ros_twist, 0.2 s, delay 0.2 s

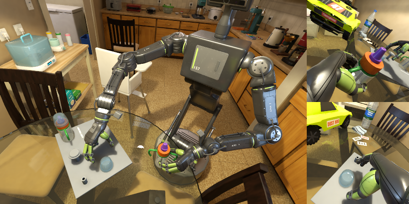R 676 -176 95, 2 33 -94, 100 -7 0, 85, tips 15 -3 124, 24 96 126, 7 97 125, -10 41 66, -21 39 59. L 503 44 59, 23 -88 -42, -97 -25 0, 53, tips 16 -13 125, 21 -81 125, 4 -81 125, -12 -77 121, -28 -76 109. Base. Camera 855 182 693, -65 -42 -64, -60 80 8

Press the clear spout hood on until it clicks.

right_twist: {linear: {x: 0.015, y: 0.043, z: -0.106}, angular: {x: 0.00, y: 0.00, z: 0.00}}
right_gripper: {position: 0.069}
right_thumb: {thumb_x: 0.001, thumb_y: 0.045, thumb_z: 0.005}
right_index: {index_x: 0.000, index_y: -0.020, index_z: 0.000}
right_middle: {middle_x: 0.000, middle_y: -0.019, middle_z: 0.000}
right_ring: {ring_x: 0.000, ring_y: 0.000, ring_z: -0.006}
right_little: {little_x: -0.004, little_y: 0.000, little_z: -0.007}
left_twist: {linear: {x: 0.000, y: 0.000, z: 0.000}, angular: {x: 0.00, y: 0.00, z: 0.00}}
left_gripper: {position: 0.038}
left_thumb: {thumb_x: 0.000, thumb_y: 0.000, thumb_z: 0.000}
left_index: {index_x: 0.000, index_y: 0.000, index_z: 0.000}
left_middle: {middle_x: 0.000, middle_y: 0.000, middle_z: 0.000}
left_ring: {ring_x: 0.000, ring_y: 0.000, ring_z: 0.000}
left_little: {little_x: 0.000, little_y: 0.000, little_z: 0.000}
cmd_vel: {linear: {x: 0.000, y: 0.000}, angular: {z: 0.00}}
